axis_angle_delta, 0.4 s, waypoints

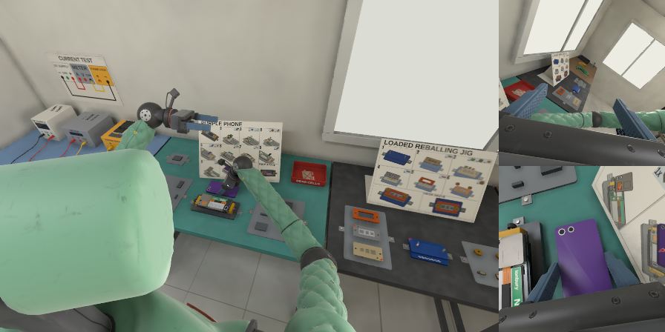R 795 246 18, -2 56 -83, 100 3 0, 74. L 688 189 465, 21 -97 -12, -91 -24 33, 110. Base. Camera 50 -183 916, 70 26 -67, 32 -95 -4

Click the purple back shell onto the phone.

right position: -0.1 0.0 1.4; rotation: -0.50 0.86 0.11 0.2; gripper: 6.4
left position: 0.0 0.0 0.0
base: 0.0 0.0 0.0
